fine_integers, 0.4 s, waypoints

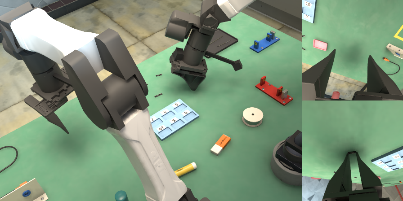R 359 -42 14, 24 30 -92, -78 62 0, 17. L 374 320 154, -4 -6 -100, -9 99 -5, 75. Camera -164 480 706, 58 -40 -71, -66 -75 -12
35920,-4221,1351,-12127,25023,2396,1721,37387,32021,15384,1433,-30945,871,7500

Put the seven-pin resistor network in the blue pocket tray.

37058,-2340,4279,-11129,25204,2352,1644,37388,32006,15383,1409,-30945,870,7500
